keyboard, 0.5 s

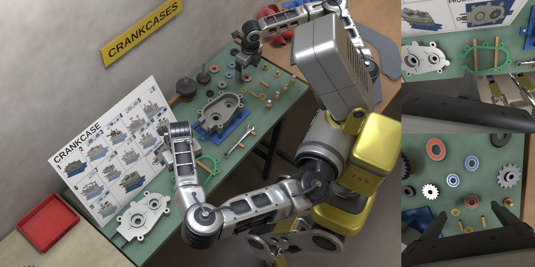R 176 1227 1118, 0 100 -1, 65 1 76, 102. L -58 1150 636, 0 100 0, 86 0 51, 0. Base. Camera 1282, 0 83 56, 100 0 0

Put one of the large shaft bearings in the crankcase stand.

R> d3 f9 w8 x49
